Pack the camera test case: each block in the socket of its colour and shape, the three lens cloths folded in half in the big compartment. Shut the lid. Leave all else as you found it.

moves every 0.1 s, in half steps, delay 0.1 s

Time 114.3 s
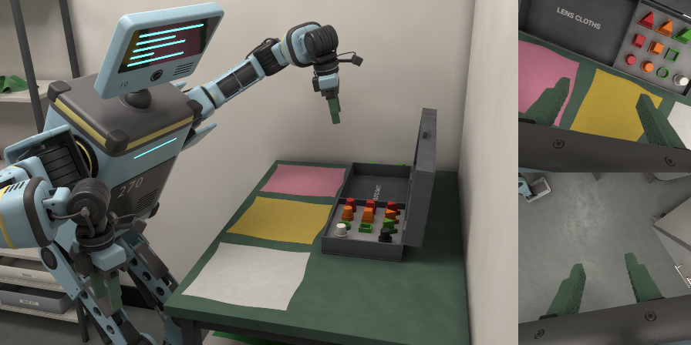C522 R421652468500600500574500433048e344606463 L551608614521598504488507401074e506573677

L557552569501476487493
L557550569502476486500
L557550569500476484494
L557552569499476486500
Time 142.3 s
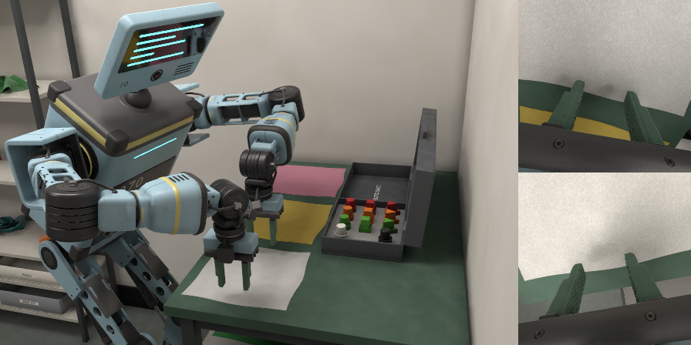C522 R480671505500600500596500473048e413602468 L493672553500600500404500528048e515600626

R500526506 L498528496
R502520501 L498522499
R500514500 L500514500
R500510500 L500508500
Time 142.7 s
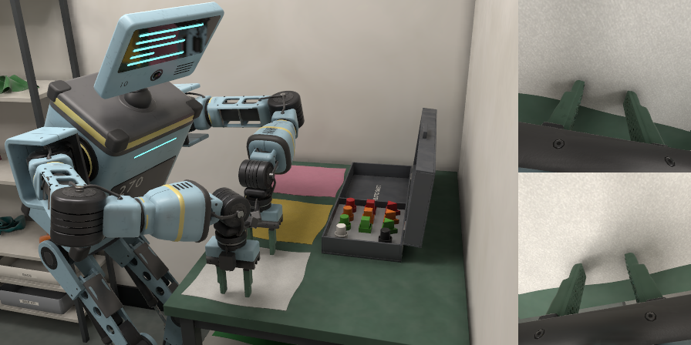C522 R480676506500600500596500473048e414605468 L493678553500600500404500528048e515603624

R500508500 L500506500
R500506500 L500506500
R500506500 L500510500
R500506500 L500512500
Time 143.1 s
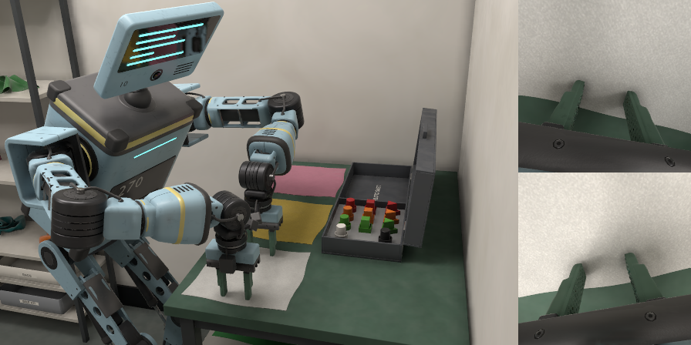C522 R480678506500600500596500473048e414606468 L493679553500600500404500528048e515604624

hold
hold
R500506500500500500497 L500508500500498500497
R500506500500500500490 L500506500500498500490
R500506500500500500494 L500506500501500498490
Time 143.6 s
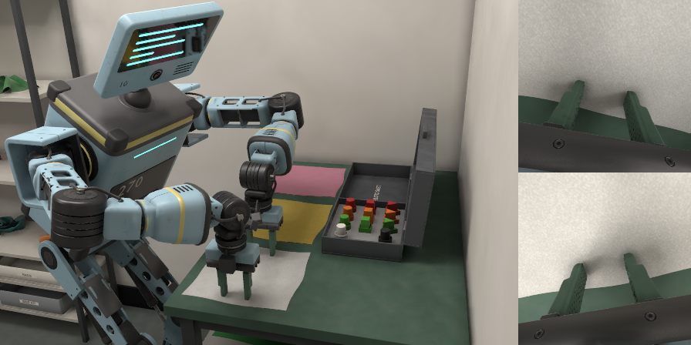C522 R480678506500600500596500473039e414606468 L493679553499600500404499527039e515604624

R501506498500500500503 L503506500500500497503
hold
L500506500
R498506499500500500495 L500506500500500500494
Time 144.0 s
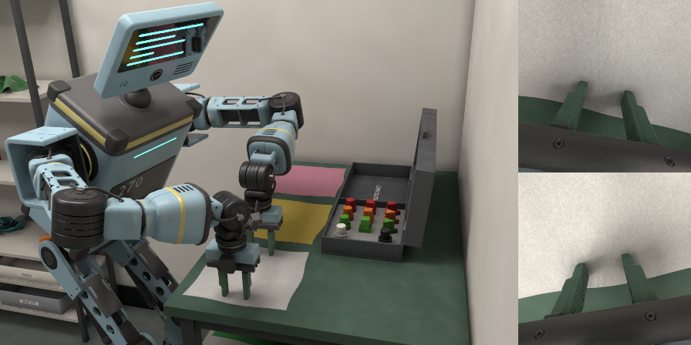C522 R480678506500600500596500473041e415606468 L493678552500600500404500527042e515604624

hold
hold
R501506498
R501506498500500500496 L503506500500500500497
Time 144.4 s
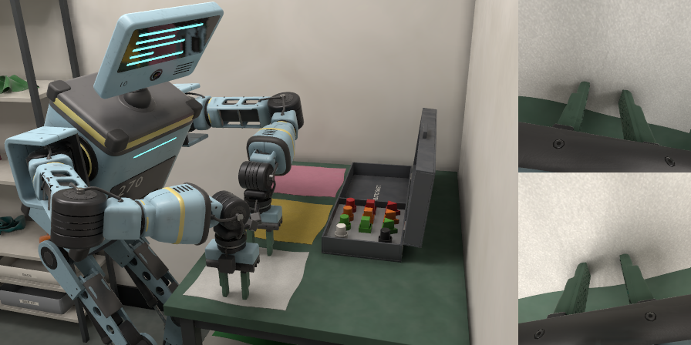C522 R480678506500600500596500473037e414606468 L492679553500600500404500527036e515604624

hold
hold
R501506498500500500495 L503506500500500497494
hold
